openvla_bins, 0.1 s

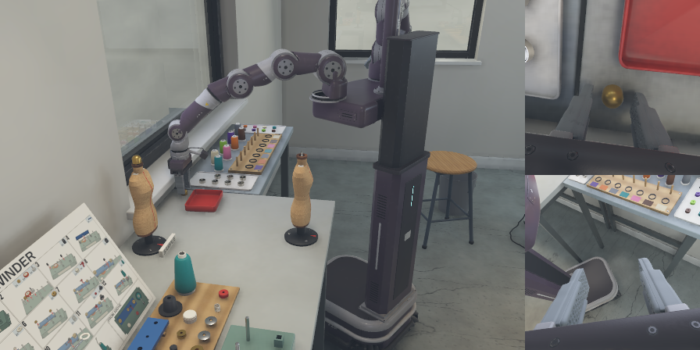R 504 -498 2094, -64 76 -7, -48 -33 81, 60. L -292 47 1699, 3 91 41, -22 40 -89, 46. Base. Camera 756, -3 -91 -41

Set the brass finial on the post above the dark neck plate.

128 128 128 128 128 128 164 129 130 129 128 128 128 124 128 128 128
